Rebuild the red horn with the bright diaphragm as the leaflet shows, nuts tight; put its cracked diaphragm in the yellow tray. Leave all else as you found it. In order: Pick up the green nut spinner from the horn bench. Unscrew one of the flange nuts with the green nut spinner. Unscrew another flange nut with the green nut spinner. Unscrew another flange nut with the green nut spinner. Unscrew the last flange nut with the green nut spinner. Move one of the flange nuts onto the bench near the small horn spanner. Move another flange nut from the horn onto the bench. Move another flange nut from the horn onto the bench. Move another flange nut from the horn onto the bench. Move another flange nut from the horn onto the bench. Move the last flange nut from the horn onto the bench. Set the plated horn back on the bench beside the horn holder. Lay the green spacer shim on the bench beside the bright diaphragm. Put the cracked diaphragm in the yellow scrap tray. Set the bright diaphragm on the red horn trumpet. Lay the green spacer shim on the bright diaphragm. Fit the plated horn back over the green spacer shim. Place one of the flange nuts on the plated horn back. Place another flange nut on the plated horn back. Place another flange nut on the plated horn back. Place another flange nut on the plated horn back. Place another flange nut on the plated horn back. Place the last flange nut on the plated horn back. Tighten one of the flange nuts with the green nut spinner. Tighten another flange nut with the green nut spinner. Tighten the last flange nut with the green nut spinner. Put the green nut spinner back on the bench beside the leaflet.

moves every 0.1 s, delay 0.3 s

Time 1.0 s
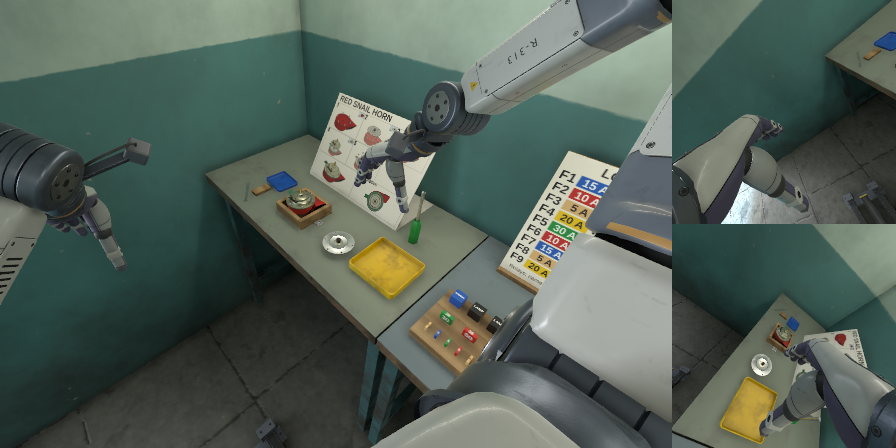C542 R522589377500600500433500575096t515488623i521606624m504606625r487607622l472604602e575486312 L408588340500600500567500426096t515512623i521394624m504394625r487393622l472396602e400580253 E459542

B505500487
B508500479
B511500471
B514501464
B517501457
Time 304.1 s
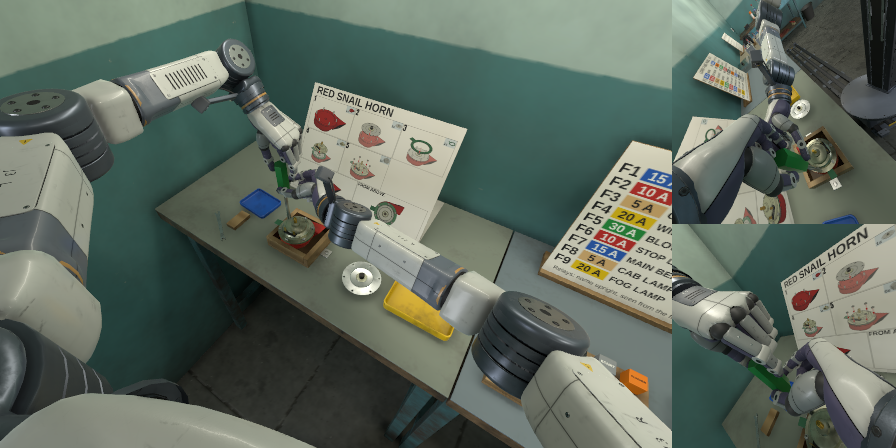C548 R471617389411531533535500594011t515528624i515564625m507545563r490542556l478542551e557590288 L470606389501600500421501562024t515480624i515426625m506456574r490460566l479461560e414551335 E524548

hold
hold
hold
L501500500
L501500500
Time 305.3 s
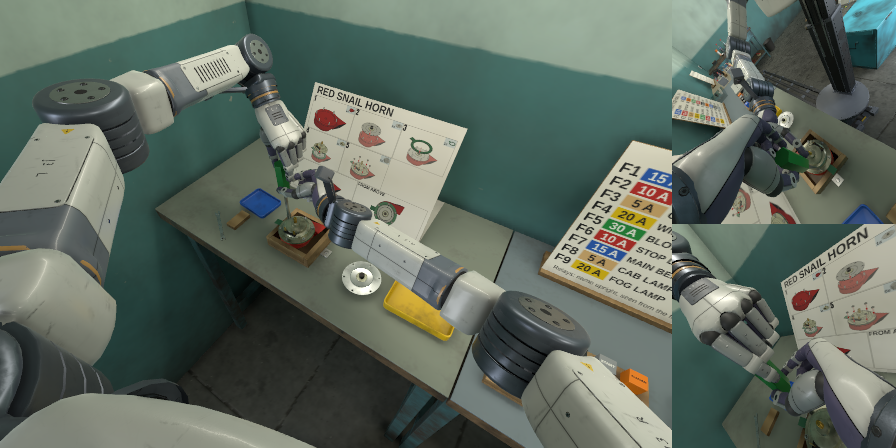C548 R471617389411531533535500594011t515528624i515564625m507545563r490542556l478542551e557590288 L470606390500600500439500579024t515480624i515426625m506456574r490460566l479461560e425550339 E524548

Rt500495500i500504500 Lt500496500i500505500
Rt500493500i500508500m500499504r500499502l500499501 Lt500496500i500505500
Rt500495500i500506500m500500506r500498506l501498505 Lt500496500i500505500
Rt500498500m500500506l500499504 Lt500499500i500501500
Rm499500506l500499503 Lt500495498i500506498m500500499r500500499l500500499
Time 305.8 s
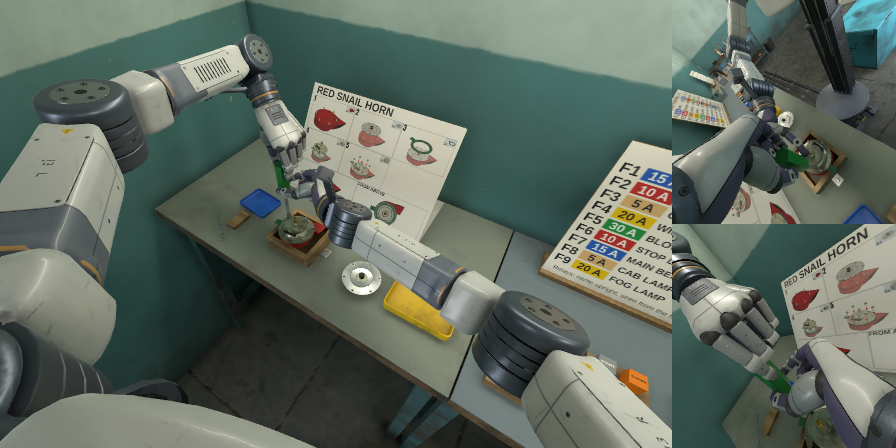C548 R471617389411531533535500594016t515525624i515567626m507545563r490542556l478542551e557590288 L470606390500600500439500579015t515474624i515433625m506456574r490460566l479461560e425550339 E524548

Rm499499505r500500502l500500502 Lt501490497i501510497m500500497r500500497l500500497
Rr500500502 Lt501487496i502512496l501500497
Rm500500502r500500502l500500502 Lm500500497r500500497
Rr500500502 Li502512497m500500497r500500497l501499497
Rr500500502l500500502 Lt501488497m500500497
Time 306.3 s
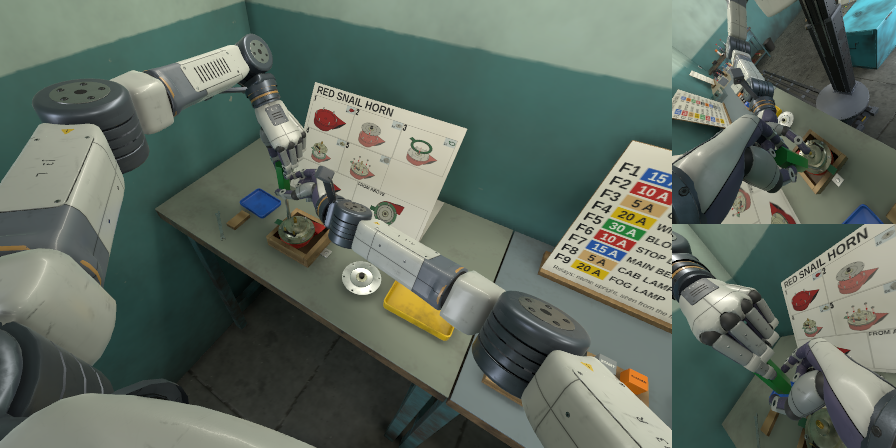C548 R471617389411531533535500594023t515521624i515573626m506543572r490540562l478540556e557590288 L470606390500600500439500579011t515472624i515435625m506456573r490460565l479461558e425550339 E524548

Lm500500497r500500497l500500498
Rl501500501 L501500500500492500500m500500497r499500497l500500498
L501500500500482500500
L500500501500467500500m500500497r500499498l500499498
L499500501500453500500e453497479
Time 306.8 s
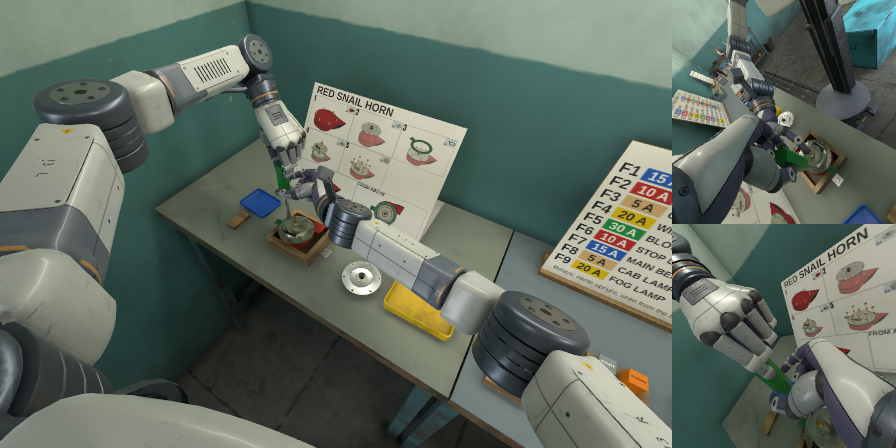C548 R471617389411531533535500594023t515521624i515573626m506543574r490540566l478540559e557590288 L470606390500600500439500579011t515472624i516436625m506456568r491460560l479460554e425550339 E524548

L499500501500445500500m500500497r500499498
L499500501501443500500
Re501500500 L500500501501447500500m500499498r499499499l500499499e460492473
L500500501501452499500
L500500501500456499500
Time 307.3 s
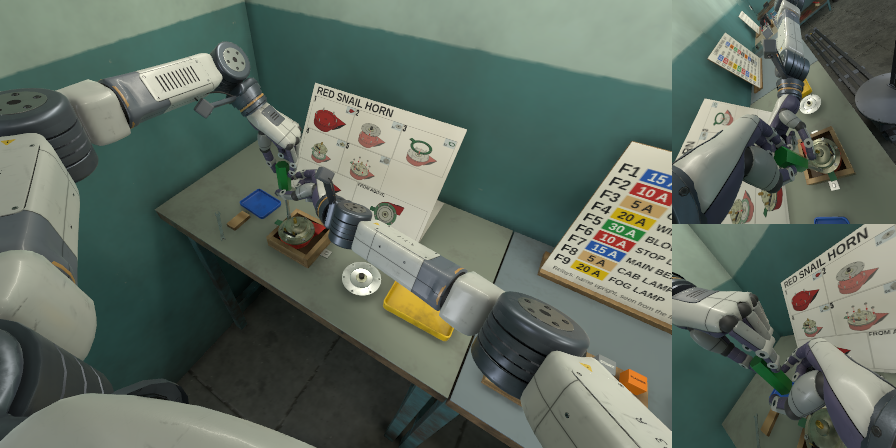C548 R471617389411531533535500594023t515521624i515573626m506543574r490540566l479540559e556590287 L471607390499600500404500528011t515472624i516436625m506456564r490459557l479460552e408550332 E524548

L500500501500459499500
L500500500500461500500
L499501500500462500500e495493495
L499501500500461500500
L499500501500460500500
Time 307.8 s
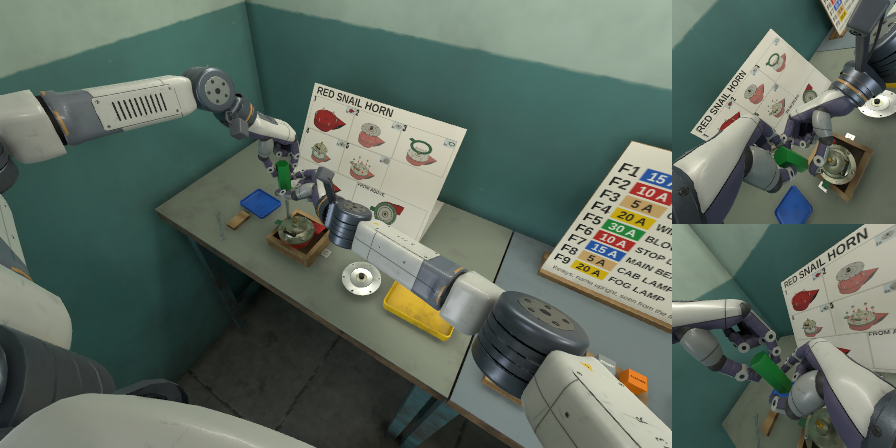C548 R471617389411531533535500594023t515521624i515573626m506543574r490540566l479540559e556590288 L470606391500600500415500447011t515472624i516436625m506455562r490458556l478459551e393547321 E524548

L499500501500457500500
L499500501501452500500
R500500500 L498500500501448500500
L499500499500444500500e534494525
L499500499500443501500
